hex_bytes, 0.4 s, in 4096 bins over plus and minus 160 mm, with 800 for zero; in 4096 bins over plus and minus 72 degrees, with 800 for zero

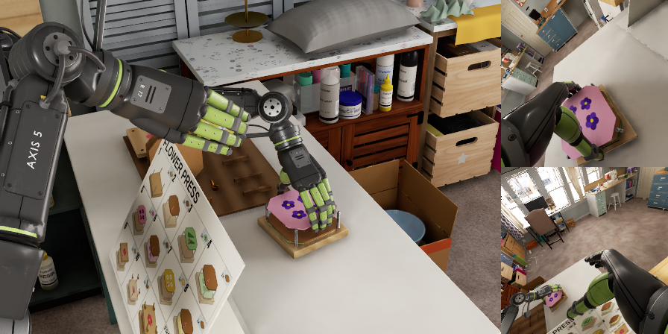R -78 392 756, 25 63 73, 91 11 -41, 96, tips 15 -12 123, 21 106 124, 4 106 125, -13 107 122, -28 104 102. L 73 816 1096, 2 100 0, -50 1 87, 96, tips 16 23 117, 21 -115 118, 4 -115 120, -13 -114 118, -28 -108 100. Base. Camera 870, -2 54 84, 100 4 0

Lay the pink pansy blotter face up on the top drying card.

80080080080080080000080080080080080080080080080080080080080080080081281491E8008008000007F48007FD80D7F7801800800800800800800800800800800800800
